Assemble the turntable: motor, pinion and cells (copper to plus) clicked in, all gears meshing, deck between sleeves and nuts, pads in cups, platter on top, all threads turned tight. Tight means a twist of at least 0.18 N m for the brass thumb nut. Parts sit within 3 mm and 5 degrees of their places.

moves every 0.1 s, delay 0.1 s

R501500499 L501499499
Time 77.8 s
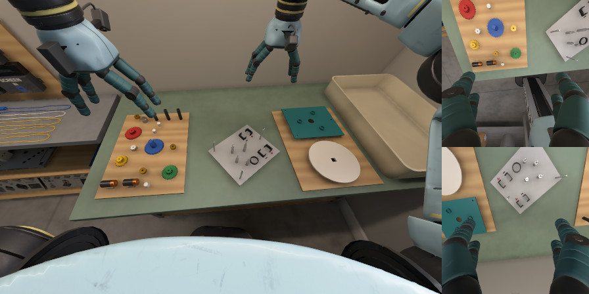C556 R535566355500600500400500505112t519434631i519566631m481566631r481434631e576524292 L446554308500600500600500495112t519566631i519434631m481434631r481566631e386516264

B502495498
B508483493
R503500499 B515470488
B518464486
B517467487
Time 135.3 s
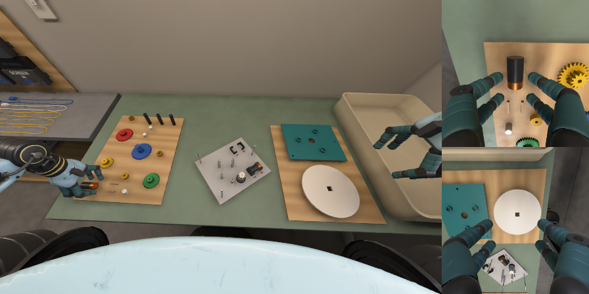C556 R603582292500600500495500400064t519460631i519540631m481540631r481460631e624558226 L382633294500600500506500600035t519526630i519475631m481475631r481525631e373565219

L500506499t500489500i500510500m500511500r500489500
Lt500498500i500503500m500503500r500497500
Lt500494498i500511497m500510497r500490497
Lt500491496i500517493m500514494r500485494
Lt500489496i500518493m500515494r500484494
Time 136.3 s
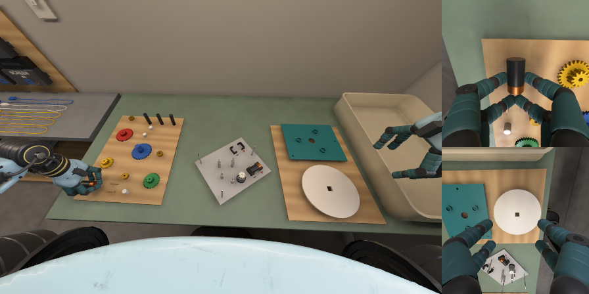C556 R603582292500600500495500400064t519460631i519540631m481540631r481460631e624558226 L384632295500600500505500600020t519519630i519482630m481494626r481506627e373564220

L558476518500493500500e491493534
L568476521500491500500e490486548
L573477523500490500500e492478562
L575478523500490500500
L576480523500490499500
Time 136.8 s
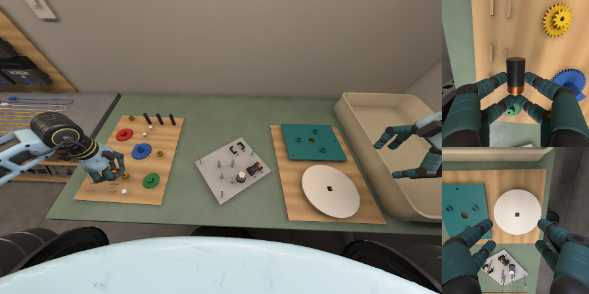C556 R603582292500600500495500400064t519460631i519540631m481540631r481460631e624558226 L410622303499600500493500600020t519519630i519482630m481494627r481506627e370560236

L577481523500490499500
L577482523500490499500e526464581
L578483523500490499500e537465579
L578485524501490499500e546467573
L578486524501490498500e554474566
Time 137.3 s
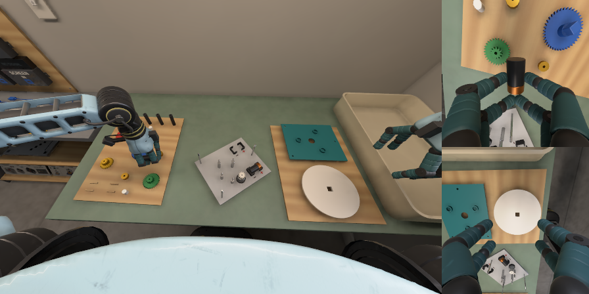C556 R603582292500600500495500400064t519460631i519540631m481540631r481460631e624558225 L442614313498600500479500598020t519519630i519482630m481494627r481506627e378546270

L578488524501490498500e560480559
L578490524500490498500e565485552
L578493524500490499500e569492546
L579496524501490499500e572498539
L579499524501490499500e575504532
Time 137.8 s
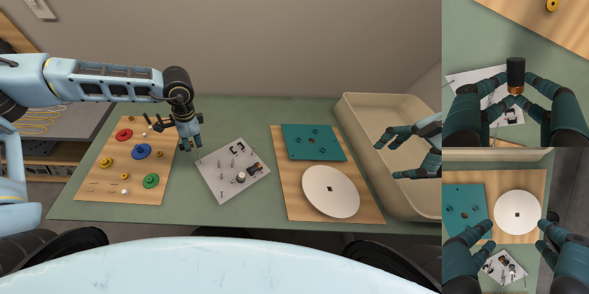C556 R603582291500600500495500400064t519460631i519540631m481540631r481460631e624558225 L475610324498600499464500593020t519519630i519482630m481494627r481506627e404537296

L578504524501490498500e575507524
L576511523501490498500e575513517
L573520522501490498500
L562531519501492499500
L548539515502494499500
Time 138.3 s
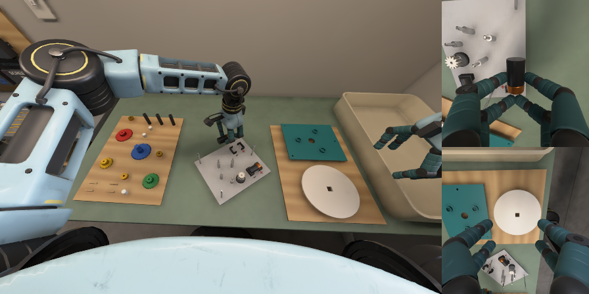C556 R603582291500600500495500400064t519460631i519540631m481540631r481460631e624558225 L508614334498600499451501587020t519519630i519482630m481494627r481506627e436540306

L530539509502496499500
L516533505
L505520502
L501510500
hold
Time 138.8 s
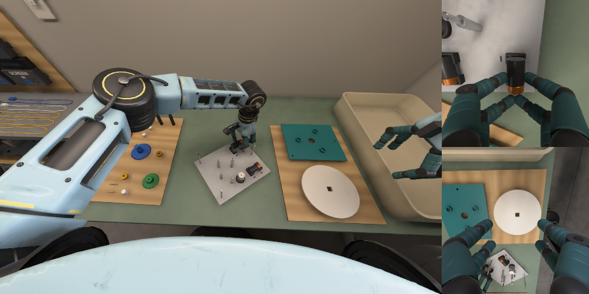C556 R603582291500600500495500400064t519460631i519540631m481540631r481460631e624558225 L518628338499600500447500585020t519519630i519482630m481494627r481506627e452551306

hold
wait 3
L498499500
hold
L498499499
hold
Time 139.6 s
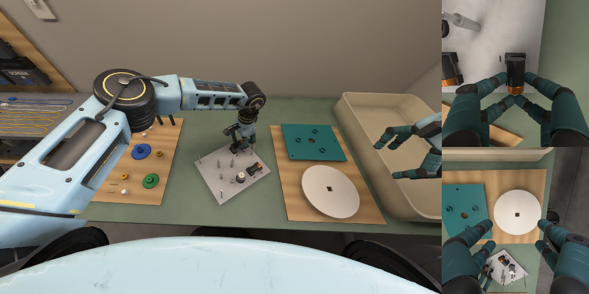C556 R603582291500600500495500400064t519460631i519540631m481540631r481460631e624558225 L518628338499600500447500585020t519519630i519482630m481494627r481506627e452552306

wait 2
L499501499
L500504499
hold
L499503499
L499503499
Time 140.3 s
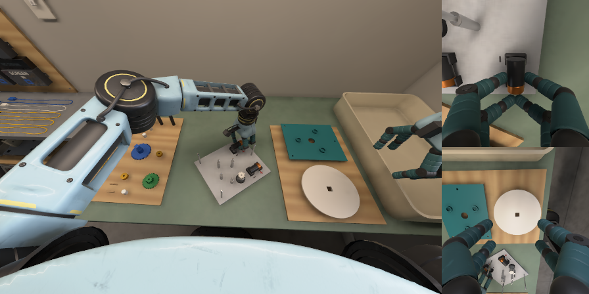C556 R603582291500600500495500400064t519460631i519540631m481540631r481460631e624558225 L519630338499600500447500585020t519519630i519482630m481494627r481506627e453552306

L499505498
L499504499
hold
hold
hold
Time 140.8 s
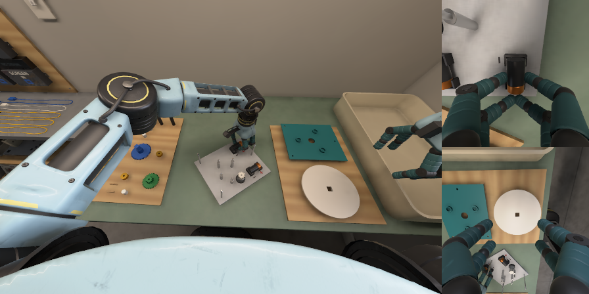C556 R603582291500600500495500400064t519460631i519540631m481540631r481460631e624558225 L519631338499600500447500585020t519519630i519482630m481494627r481506627e453553306

L499501498t499485495i500525489m500511495r500489494
L499503498t499473487i500540474m500526482r500474481
L499505499t500464477i500549457m500536466r500464465
L499506499i500549456r500464465
L499508499t500463476i500550455m500536465r500464465
L499509499t500464477
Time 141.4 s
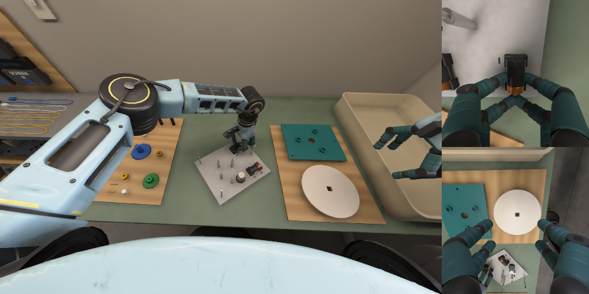C556 R603582291500600500495500400064t519460631i519540631m481540631r481460631e624558225 L519632338499600500447499585018t519517629i519483630m481496626r481505626e453554306

L499510499m500536466
L499509499
hold
hold
hold
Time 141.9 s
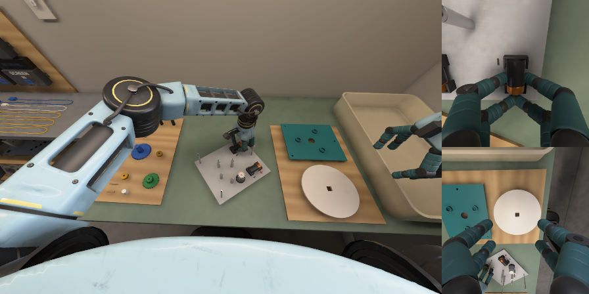C556 R603582292500600500495500400064t519460631i519540631m481540631r481460631e624558225 L519634338499600500447499585018t519517629i519483630m481496626r481505626e454555306

L499501499
L499497499
hold
hold
hold
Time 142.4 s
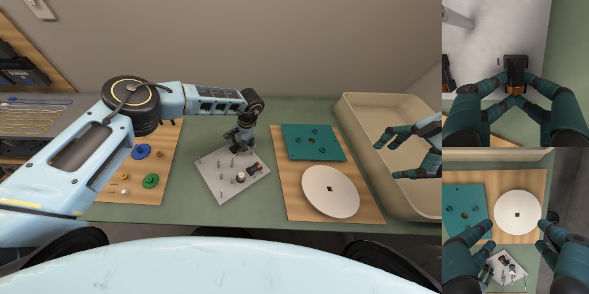C556 R603582291500600500495500400064t519460631i519540631m481540631r481460631e624558225 L519634337499600500447500585018t519517629i519483630m481496626r481505626e453554305

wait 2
Lt500472485i500543469m500529476r500470476
Lt500490496i500517493m500511493r500488493
Lt500501500i500499500m500499500r500501500
Lt500503500i500497500m500497500r500503500
L499498499t500504500i500496500m500497500r500504500
hold
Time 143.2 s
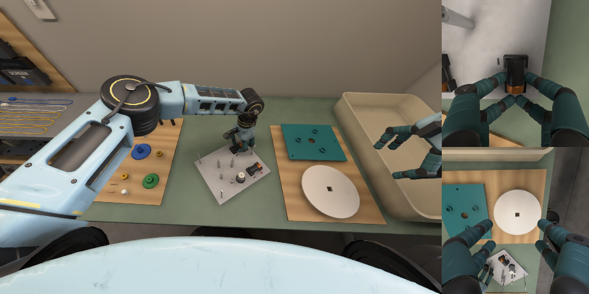C556 R603582291500600500495500400064t519460631i519540631m481540631r481460631e624558225 L519633338499600500447500585024t519520629i519480631m481493626r481508626e453554306

Lt500501500m500495501r500505501
Lt500500501i500498500m500489503r500510503
Lt500501501m500488503r500511503
Lm500490503r500510503
L499497499i500499500m500493502r500507502
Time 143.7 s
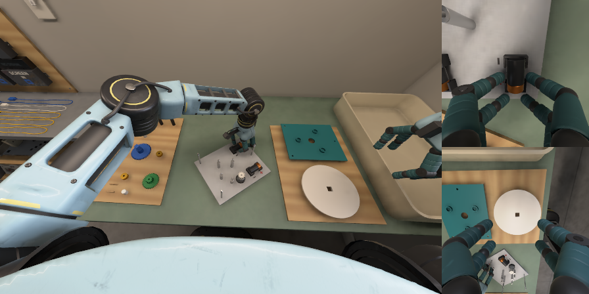C556 R603582291500600500495500400064t519460631i519540631m481540631r481460631e624558225 L519633338499600500447500585029t519522630i519477631m481482629r481518629e453554306

L499487499t500501501
L498475498t500501501i500499500m500496501r500503501
L495466498500501500500m500496501
L488463497500502500500
L473465495500504500500
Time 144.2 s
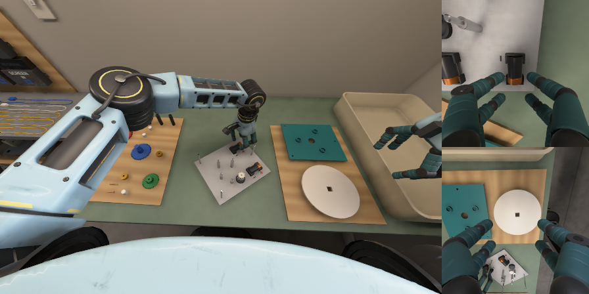C556 R603582291500600500495500400064t519460631i519540631m481540631r481460631e624558225 L518625337499600500447499585032t519524631i519476631m481476631r481523631e451550306

L456470493500506500500t500501500m500500501
L440478490500509499500m500501500r500501500
L430484488499510500500m500501500
L424491487499511500500
L422495487499511501500
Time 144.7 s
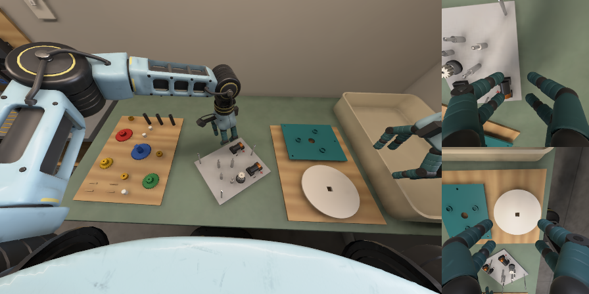C556 R603582291500600500495500400064t519460631i519540631m481540631r481460631e624558225 L497614334500600501457499590033t519525631i519476631m481475631r481524631e431541306

L422498487499511500500
L422500487499511501500e436498470
L422503487499512501500e438501464
L422504487499512501500e441506459
L422506487499512500500e444511454
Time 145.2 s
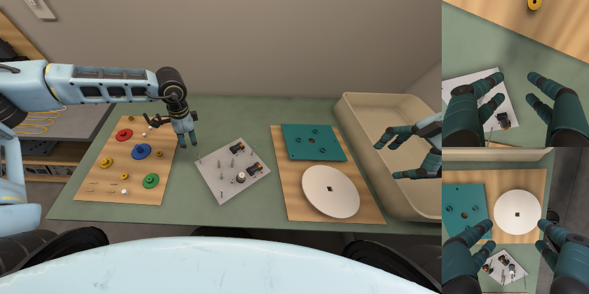C556 R603582291500600500495500400064t519460631i519540631m481540631r481460631e624558225 L464614329501600501473499596033t519525631i519476631m481475631r481524631e401539295

L421507486499511501500e449514450
L421508486499511501500e455516447
L421509487500511501500e461517444
L422510487500511501500e469518446
L422511487500511501500
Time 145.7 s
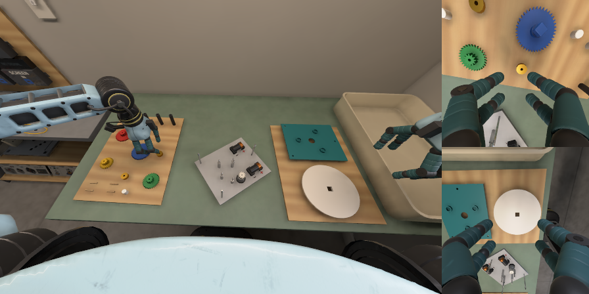C556 R603582291500600500495500400064t519460631i519540631m481540631r481460631e624558225 L431617325501600501489500599033t519525631i519476631m481475631r481524631e379545273

L422512486499512501500
L423514486499511501500
L427515487500511501500
L433515488500509501500
L447514490500508501500
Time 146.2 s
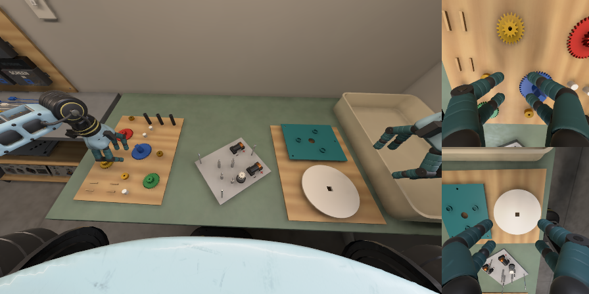C556 R603582292500600500495500400064t519460631i519540631m481540631r481460631e624558225 L399622320502600500506500600033t519525631i519476631m481475631r481524631e371554251

L462513493
L479509496500503501500
L490504498
hold
hold
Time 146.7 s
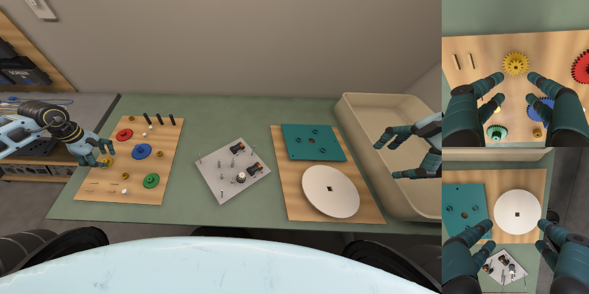C556 R603582292500600500495500400064t519460631i519540631m481540631r481460631e624558225 L386626318501600500512500599033t519525631i519476631m481475631r481524631e370556244

L500500499500500501500
hold
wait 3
L501499499
hold
L501500499
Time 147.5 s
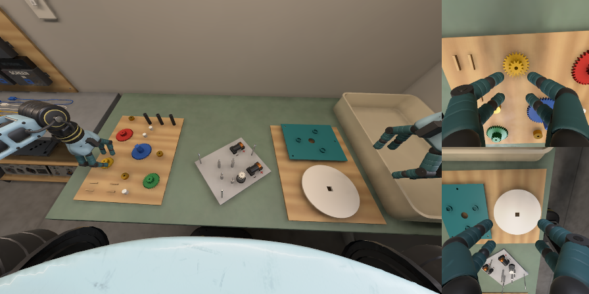C556 R603582292500600500495500400064t519460631i519540631m481540631r481460631e624558225 L386626318500600500512500599033t519525631i519476631m481475631r481524631e370556244

L501500499
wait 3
L498503500
L496508500
L496515500
L498518500t500499500m500502500r500499500
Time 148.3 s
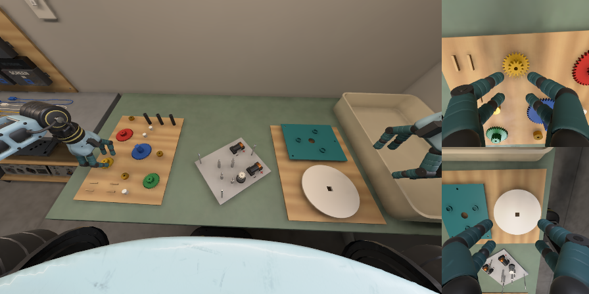C556 R603582292500600500495500400064t519460631i519540631m481540631r481460631e624558225 L386627318500600500512500599033t519525631i519476631m481475631r481524631e370556245

L499517500t500495499i500507499m500508498r500493499
L500513499t500495500i500504500m500505500r500496500
L500508499t500495500i500504500m500505500r500496500
Lt500496501i500503501m500504501r500496501
Lt499500500i500499500m500505500
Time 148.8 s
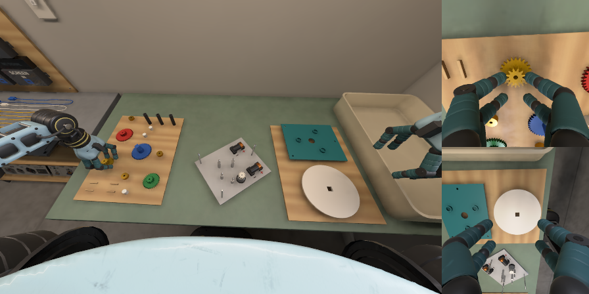C556 R603582292500600500495500400064t519460631i519540631m481540631r481460631e624558225 L385634318500600500512500599024t519520631i519480631m481481631r481520631e370556247

Lt500501500i500499500m500505500r500496500
Lm500505500r500495500
Lm500505500r500495500
Lm500505500r500495500
Lm500505500r500495500
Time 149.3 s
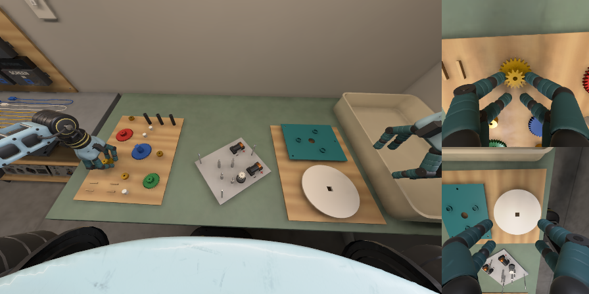C556 R603582292500600500495500400064t519460631i519540631m481540631r481460631e624558225 L385634318500600500512500599025t519520631i519479631m481488631r481514631e370556247

Lm500505500r500495500
Lm500505500r500495500
Lr500495500
Lt500495499i500506499m500505498r500495498
Lt500489496i500515495m500514492r500486492
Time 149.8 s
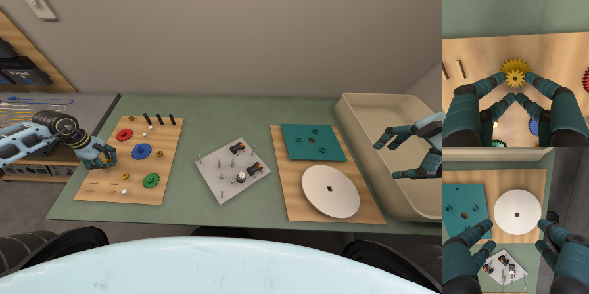C556 R603582292500600500495500400064t519460631i519540631m481540631r481460631e624558225 L385634318500600500512500599025t519520631i519479631m481494632r481508632e370556247

Lt500499500i500501500m500502499r500498499
Lt500494498i500509497m500510495r500490495
Lt500489496i500518493m500518491r500481491
Lt500484493i500524489m500524486r500476486
L501498499500501500500
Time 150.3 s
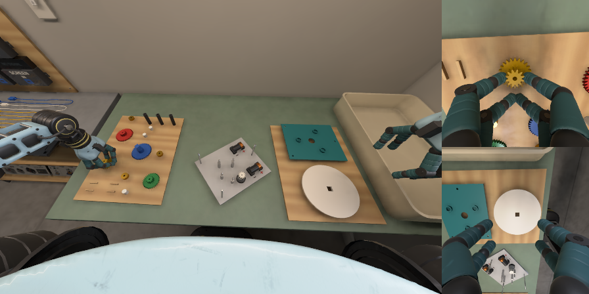C556 R603582292500600500495500400064t519460631i519540631m481540631r481460631e624558225 L385634318500600500512500599020t519517630i519481630m481495631r481506631e370556247

L503492498500502500500t500486494i500523490
L508485497500505500500
L522482494500511500500
L537482490500519500500
L552482486500528500500
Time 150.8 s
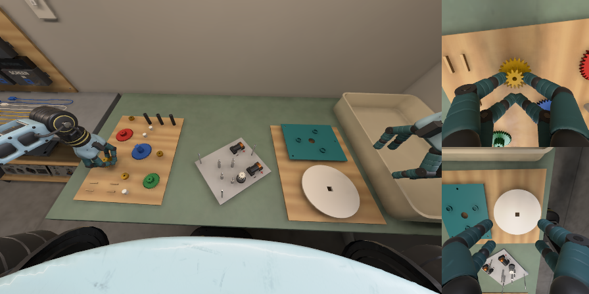C556 R603582292500600500495500400064t519460631i519540631m481540631r481460631e624558225 L390630317500600500520500598020t519517630i519481630m481496631r481506631e370556245

L562482484500534500500
L569483482500537499500
L571484481500539499500
L571485482500539499500
L571486482499540499500e510487540
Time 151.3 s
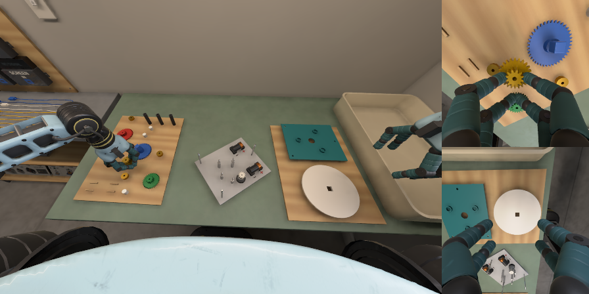C556 R603582292500600500495500400064t519460631i519540631m481540631r481460631e624558225 L417622310500600501566500575020t519517630i519481630m481496631r481506631e370555249

L570487483499540499500e515484549
L570488483499540499500e522480555
L570489484500539499500e530479559
L569490484500539499500e538478560
L570490485500540499500
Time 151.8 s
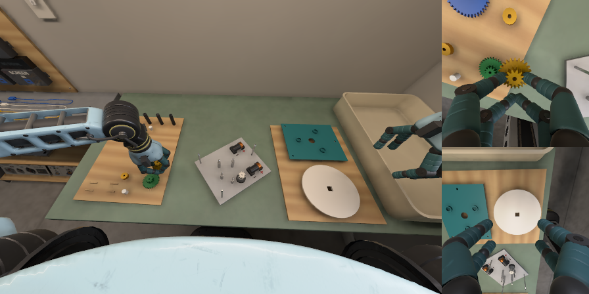C556 R603582292500600500495500400064t519460631i519540631m481540631r481460631e624558225 L447617303500600500597500526020t519517630i519481630m481496631r481506631e377548270

L569492486500540499500
L570493487500540499500
L570495488500540499500
L571497488499540498500
L571499489499540498500e570499534
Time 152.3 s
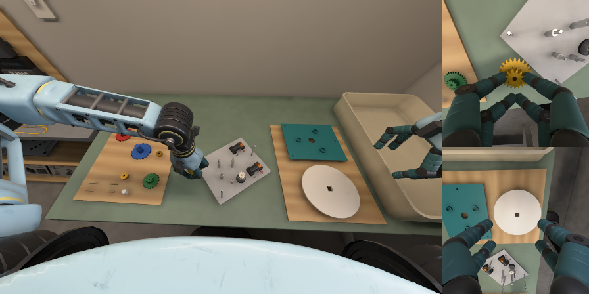C556 R603582291500600500495500400064t519460631i519540631m481540631r481460631e624558225 L477614298499600500595501467020t519517630i519481630m481496631r481506631e400541295

L567504490500537498500e567502526
L559509491500533498500e562506518
L544515493500524498500
L528516496500516499500
L513512498
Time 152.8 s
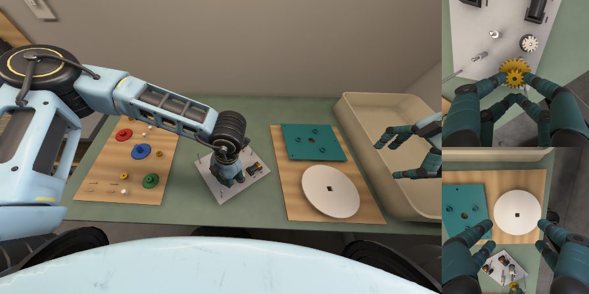C556 R603582291500600500495500400064t519460631i519540631m481540631r481460631e623558225 L502617295500600500569500427020t519517630i519481630m481496631r481506631e427542306

hold
L501502499
hold
hold
Lt500487495
L499502499500501499500
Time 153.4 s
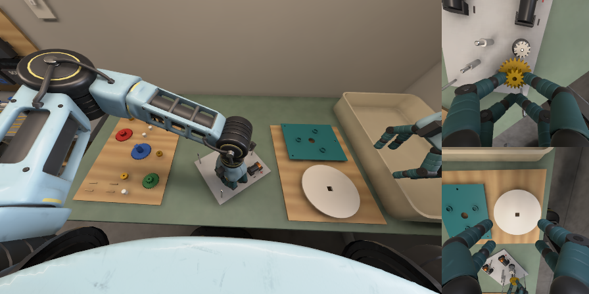C556 R603582291500600500495500400064t519460631i519540631m481540631r481460631e624558225 L504620294500600500565500424020t519517630i519481630m481496631r481506631e431544306

L498504499
L498506499
L498507499500501500500
L499507499
L499507499
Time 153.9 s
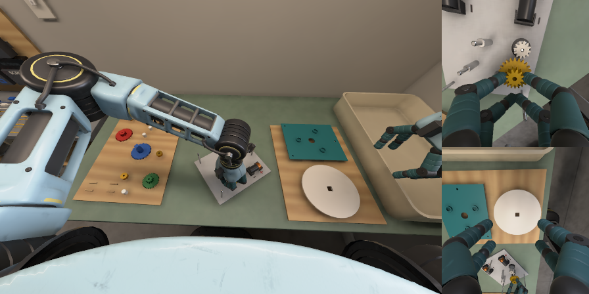C556 R603582291500600500495500400064t519460631i519540631m481540631r481460631e624558225 L504622294501600500564499423020t519517630i519481630m481496631r481506631e431545307

L500506499
L499506499
L499506499
L499507499
L500507499
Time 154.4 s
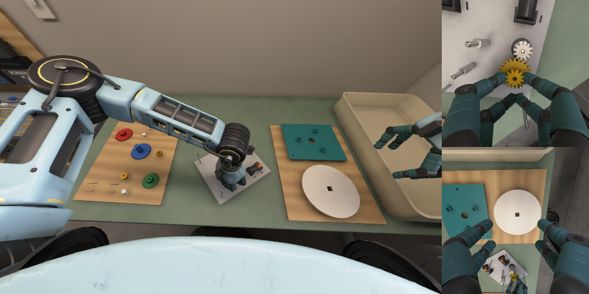C556 R603582291500600500495500400064t519460631i519540631m481540631r481460631e624558225 L504625294500600500564499423020t519517630i519481630m481496631r481506631e432546307

L499507499
L499506499i500524489
hold
hold
hold
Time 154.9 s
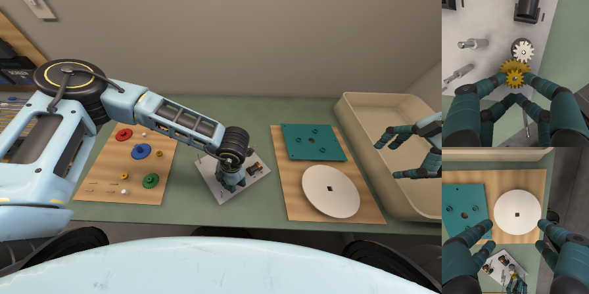C556 R603582291500600500495500400064t519460631i519540631m481540631r481460631e624558225 L504627294500600500564499423020t519517630i519481630m481496631r481506631e432548307

Lt500492498i500515495m500514493r500485493
Lt500499500i500503499m500503499r500497499
Lt500502500i500498500m500498500r500502500
Lt500503500i500496500m500496500r500504500
Lt500507500i500493500m500490500r500510500
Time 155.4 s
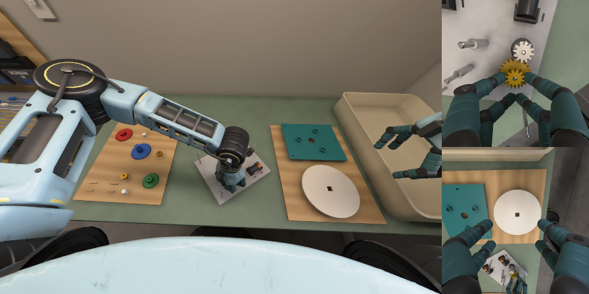C556 R603582291500600500495500400064t519460631i519540631m481540631r481460631e624558225 L504627294501600500564499423024t519519630i519479630m481493631r481508631e432548307

Lt500508500i500492500m500484500r500514500
Lt500507500i500492500r500512500
Lt500500501i500499501r500508500
Lt500496501i500504501
hold
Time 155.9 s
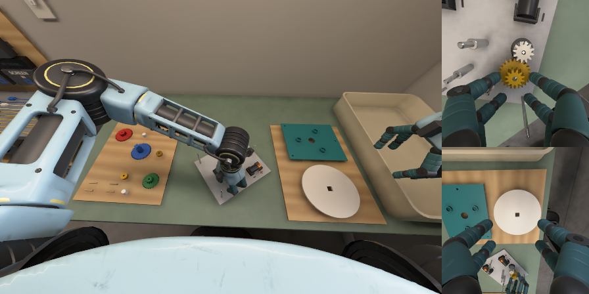C556 R603582291500600500495500400064t519460631i519540631m481540631r481460631e624558225 L504627294501600500564499423038t519526631i519472631m481478631r481522631e432548307

L499495499i500504500
L499484499
L495471500500501500500t500502500i500500499m500498500r500502500
L487460500500504500500i500499500
L474457501500508500500
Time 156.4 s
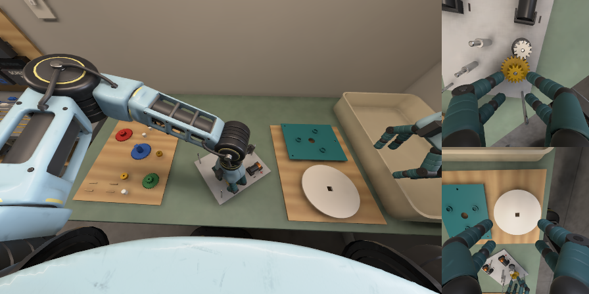C556 R603582291500600500495500400064t519460631i519540631m481540631r481460631e624558225 L503621294501600500563499423031t519524632i519476631m481476631r481524631e431546307

L457462501500513500500
L441471503500518500500
L430483504500522501500e430494471
L424493506500524501500e426502461
L422503510500525501500e429510453
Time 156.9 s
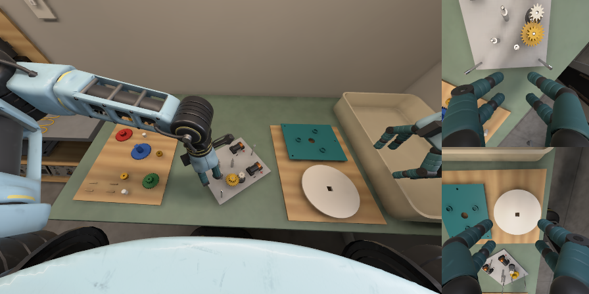C556 R603582291500600500495500400064t519460631i519540631m481540631r481460631e624558225 L482608296501600500544500410033t519525632i519475631m481475631r481525631e409539300

L423510514500525501500e432517446
L424515517500525501500e443520443
L425519517500525501500
L426523512500525501500
L428526504500524502500
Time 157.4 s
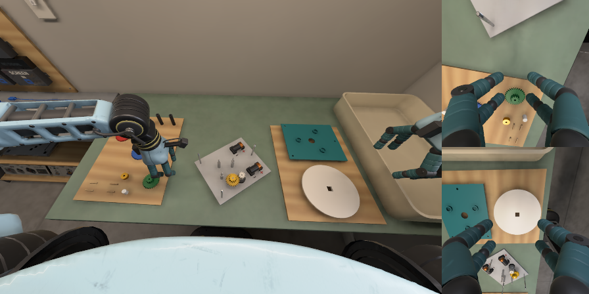C556 R603582291500600500495500400064t519460631i519540631m481540631r481460631e624558225 L450613303502600500508500400033t519525632i519475631m481475631r481525631e381546277

L434528495500522502500
L444527490500518502500
L459524489500513501500
L474519491500509501500
L487512494
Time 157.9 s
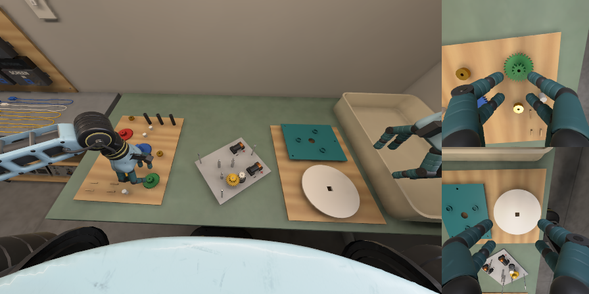C556 R603582292500600500495500400064t519460631i519540631m481540631r481460631e624558225 L427624302501600500481500402033t519525632i519475631m481475631r481525631e371555252

hold
hold
hold
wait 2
L503504499501500501500
L506508499
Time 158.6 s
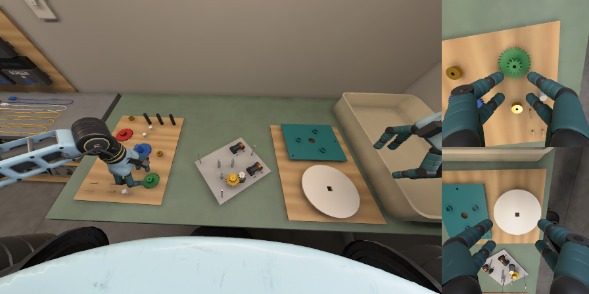C556 R603582292500600500495500400064t519460631i519540631m481540631r481460631e624558225 L424626301501600500478500402033t519525632i519475631m481475631r481525631e370555249

L505514499
L503518500t500498500i500501500m500501500r500498500
L501517499t500494498i500507498m500507498r500493498
L500514499t500494500i500505500m500505500r500495500
Lt500495500i500505500m500505500r500495500
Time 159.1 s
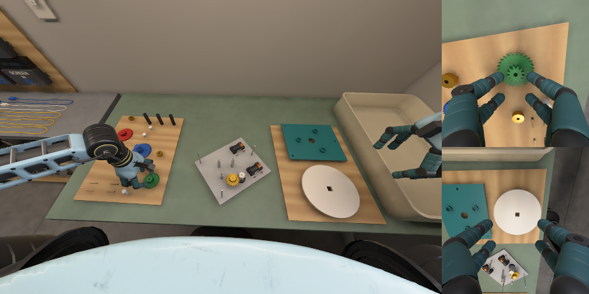C556 R603582292500600500495500400064t519460631i519540631m481540631r481460631e624558225 L426632301500600500478500402030t519523631i519477631m481477631r481523631e371556252

Lt500496501i500503501m500504501r500496501
Lt500501500i500499500m500504500r500495500
Lm500505500r500495500
Lm500505500r500495500
Lm500505500r500495500
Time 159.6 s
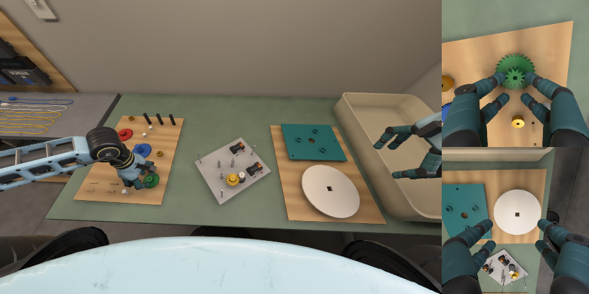C556 R603582292500600500495500400064t519460631i519540631m481540631r481460631e624558225 L426634301500600500478500402025t519520631i519479631m481484631r481516631e371556253

Lm500505500r500495500
Lm500505500r500495500
Lm500505500r500495500
Lm500505500r500495500
Lm500505500r500496500
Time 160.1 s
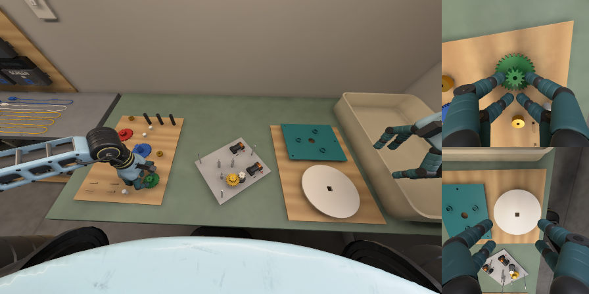C556 R603582292500600500495500400064t519460631i519540631m481540631r481460631e624558225 L426634301500600500478500402026t519521631i519479631m481491631r481509631e371556253

Lt500493498i500509497m500508496r500492496
Lt500495500i500504500m500503500r500497500
Lt500499500i500501500m500503499r500497499
Lt500494498i500510497m500512495r500488495
Lt500488495i500520493m500520489r500480489
